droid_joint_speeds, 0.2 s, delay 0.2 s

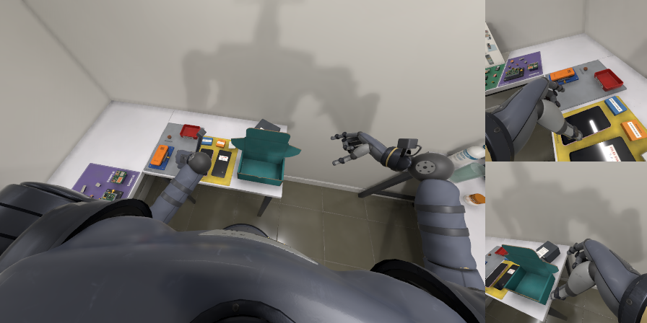R joints -3 42 5 115 74 -61 25, 471 -239 289, -1 71 -71, 100 2 0, 61, tips 15 -5 125, 15 97 125, 6 44 75, -10 40 66, -21 39 60. L joints -10 17 -17 116 -32 -93 120, 417 311 130, 47 3 -88, 6 -100 0, 66, tips 15 8 124, 16 -102 125, 6 -44 75, -10 -40 66, -21 -39 60. Torso joints 877. Base. Head 12 62. Camera 112 14 767, 45 10 -89, 21 -98 0

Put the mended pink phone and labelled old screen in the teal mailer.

[0.01, 0.01, -0.01, -0.02, 0.05, -0.01, -0.05, 0.65, 0.000, 0.043, 0.000, 0.000, -0.039, 0.000, 0.000, 0.000, 0.000, 0.000, 0.000, 0.000, 0.000, 0.000, 0.000, 0.11, -0.07, -0.11, -0.35, -0.06, 0.15, 0.18, 0.37, 0.000, 0.006, -0.004, 0.000, -0.011, -0.003, 0.000, 0.000, 0.000, 0.000, 0.000, -0.006, 0.000, 0.000, 0.000, 0.001, 0.000, 0.000, 0.00, 0.00, 0.00]
